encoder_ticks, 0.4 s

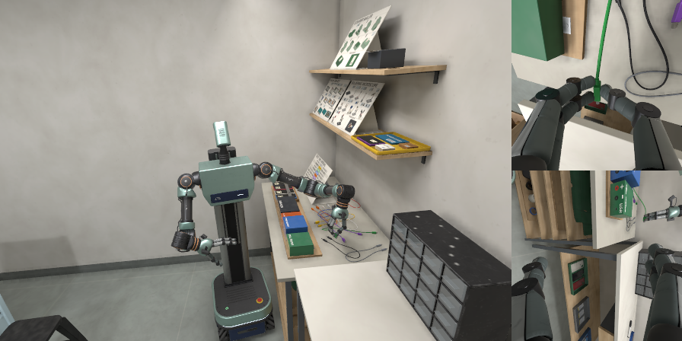R joints 26 7 102 72 -110 -52, 494 -75 976, -5 84 -54, 7 54 84, 126, tips 0 -75 146, 12 74 147, -12 74 147. L joints 25 60 84 75 -107 -94, 486 506 955, 10 -27 -96, 9 96 -26, 4, tips 0 12 145, 12 -10 147, -12 -9 147. Torso joints 660. Base. Camera 1587 -103 1800, -92 17 -35, 21 97 -8
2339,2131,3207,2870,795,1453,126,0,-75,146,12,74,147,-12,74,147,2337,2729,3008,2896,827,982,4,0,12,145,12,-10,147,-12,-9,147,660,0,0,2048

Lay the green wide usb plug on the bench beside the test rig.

2338,2131,3208,2871,795,1453,126,0,-75,146,12,74,147,-12,74,147,2239,2671,3024,2831,980,864,0,0,4,142,12,-3,144,-12,-2,144,660,0,0,2048
